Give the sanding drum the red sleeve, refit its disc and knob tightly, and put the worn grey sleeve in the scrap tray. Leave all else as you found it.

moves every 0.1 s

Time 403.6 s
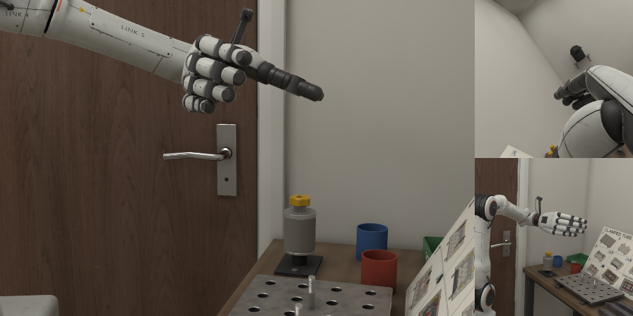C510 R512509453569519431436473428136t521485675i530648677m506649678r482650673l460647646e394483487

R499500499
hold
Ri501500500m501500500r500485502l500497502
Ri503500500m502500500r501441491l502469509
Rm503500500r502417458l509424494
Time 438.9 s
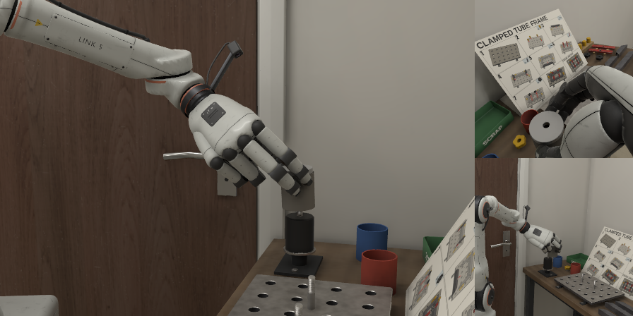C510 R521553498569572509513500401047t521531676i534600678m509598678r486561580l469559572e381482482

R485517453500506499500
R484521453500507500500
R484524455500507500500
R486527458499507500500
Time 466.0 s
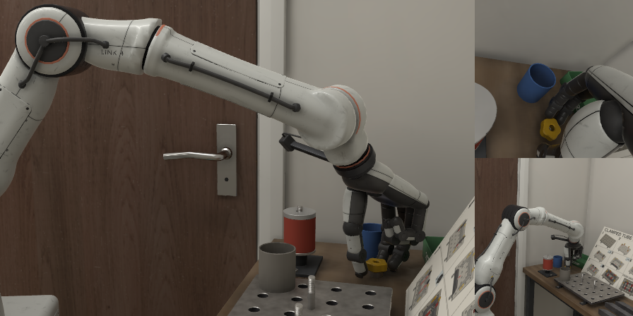C510 R557588498500600500582500558041t521534677i534596678m509596678r486557594l470555585e434497480

Ri500488500m500488500
Rt500502500i500496500m500497500
Rt501514498i499498499m500499499r500500498l501501498
Rt500503500i500498500m500498500r500499500l501500500
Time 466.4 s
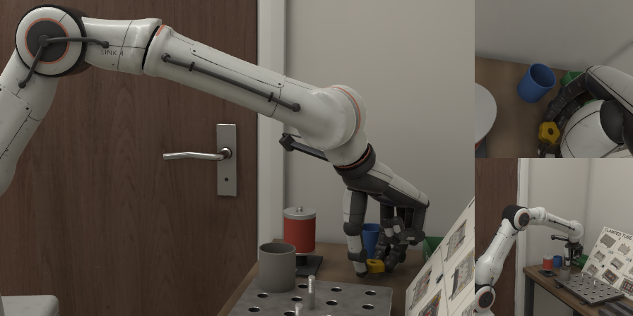C510 R557588498500600500582500558030t522538676i533590678m509589678r486557593l470556584e434497480

Rt500499500i500501500m500499500
Rt500508498i500495498m500496498r500500499l500500499
Rt502520495i499492497m500493497r500500496l500500496
Rt502523494i499491497m500492496r500500496l501500496
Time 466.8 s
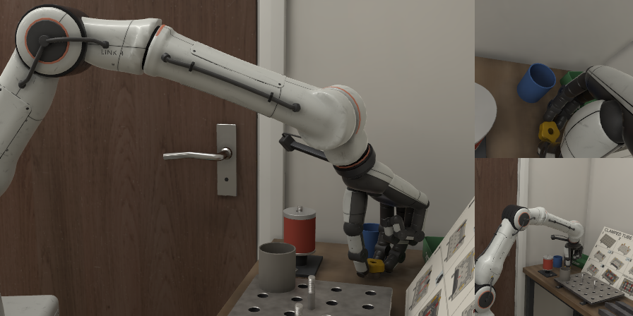C510 R557588498500600500582500558028t522538676i534588677m509588677r486557591l470555582e434497480

Rt502521495r500500496l501501496
Ri498490498m499491497r500500496l501501496
Rt501516496i498492498m499493498r500501496
Ri498491498r500501496l500501497
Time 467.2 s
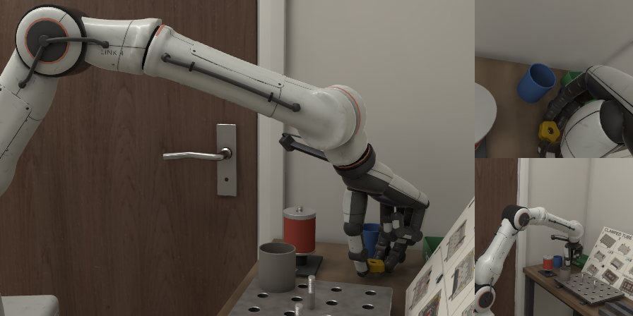C510 R557588498500600500582500558028t522539676i533589678m509588677r486557586l470556577e434497480

Rr500501496l500501497
Rr499501496l500501497
hold
R499497500r499502498l500501498
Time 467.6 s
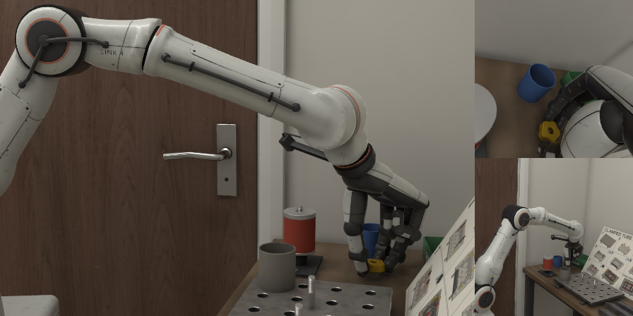C510 R557588498500600500582500558028t522539676i533589678m509588678r486558582l469558574e434497480

R499489500
R498479500
R489469503500498500500t501517496i499490497m500492497r500502498l500501499
R480464507500497500500t501516496m500493497
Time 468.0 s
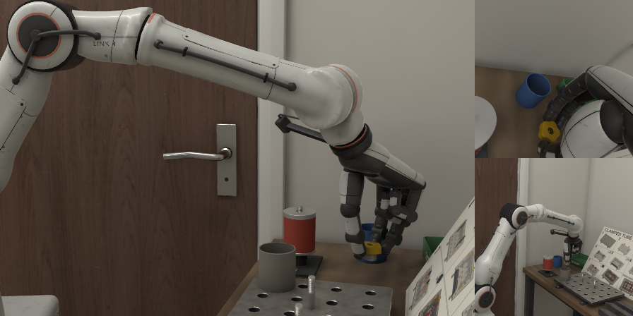C510 R554579499500600500581499559028t522539676i534589678m509588678r486560580l469559572e431495481

R472461511500496500500t501517496m500492497
R467464513500496501500t501520495i498489496m500491496
R463466514500496501500t501522494i498488496m499490496
R462469514500496501500t502523494i498488496m499489496
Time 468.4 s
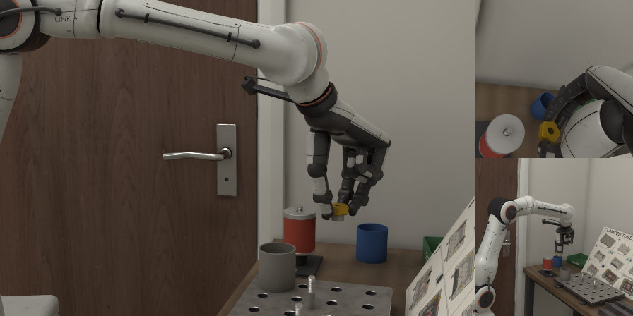C510 R540564504501600500577499563027t521539676i534588678m509587677r486561579l469559572e417488482

R462473515500495501500
R463480514500495502500m500490496
R473493510500496502500
R483503506
